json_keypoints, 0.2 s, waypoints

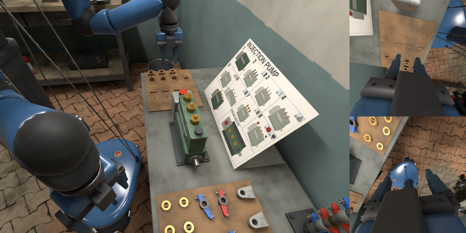R 332 -360 182, 0 0 -100, -50 -87 0, 94. L 421 204 185, 1 0 -100, -97 -23 -1, 38. Base. Camera 476 -474 590, -2 67 -74, 100 7 3
{"right": {"points": [332.3, -360.3, 301.6, 360.8, -310.7, 181.7, 303.8, -409.4, 181.5]}, "left": {"points": [419.4, 204.3, 304.7, 392.3, 197.1, 184.5, 448.9, 210.7, 185.0]}, "base": [0.0, 0.0, 0.000]}

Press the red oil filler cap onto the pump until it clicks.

{"right": {"points": [332.6, -360.4, 301.5, 361.1, -310.8, 181.6, 304.1, -409.5, 181.4]}, "left": {"points": [415.4, 214.5, 304.5, 387.6, 208.0, 184.3, 444.2, 221.6, 184.6]}, "base": [-0.1, 0.0, 0.000]}
